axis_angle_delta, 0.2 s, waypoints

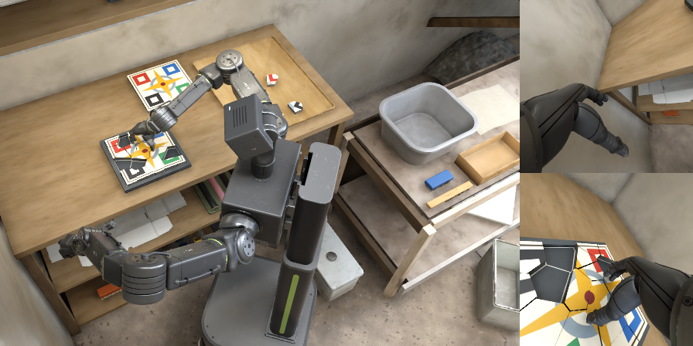R 530 -215 44, 1 0 -100, 98 -21 1, 67, tips 13 -1 105, 20 79 106, 5 79 106, -9 34 54, -18 33 48. L 519 269 110, 0 -1 -100, -98 18 0, 79, tips 13 7 104, 20 -85 106, 5 -85 105, -8 -34 55, -18 -33 50. Base. Camera -92 844 1492, 10 -59 -80, -97 -25 6

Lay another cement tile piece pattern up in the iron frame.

right position: 0.0 0.1 0.8; gripper: 6.7; thumb: 0.0 0.0 0.0; index: 0.0 0.0 0.0; middle: 0.0 0.0 0.0; ring: 0.0 0.0 0.2; little: 0.0 0.0 0.1
left position: 0.0 0.0 0.0; rotation: 0.96 0.27 0.04 0.1; gripper: 7.9; thumb: 0.0 0.1 0.0; index: 0.0 0.1 0.0; middle: 0.0 0.0 0.0; ring: 0.0 0.0 0.0; little: -0.1 0.0 -0.1
base: 0.0 0.0 0.0
